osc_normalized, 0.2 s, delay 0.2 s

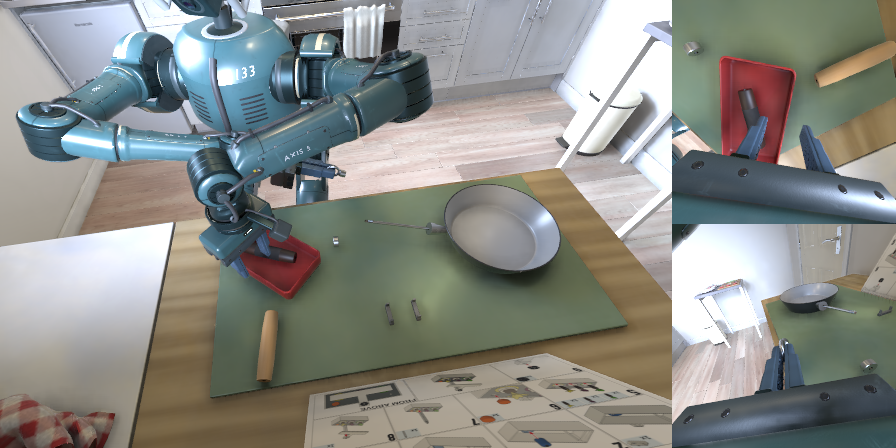R 241 251 924, -7 96 -27, 100 8 2, 5. L 477 144 916, 0 0 -100, 87 -49 0, 46. Base. Camera 758 354 1415, -60 -11 -79, -13 99 -4

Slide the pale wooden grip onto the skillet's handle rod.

[0.000, 0.000, 0.000, 0.000, 0.000, 0.000, 0.99, 0.190, 0.064, -0.036, 0.003, -0.003, -0.308, 0.16, 0.000, 0.000, 0.000]
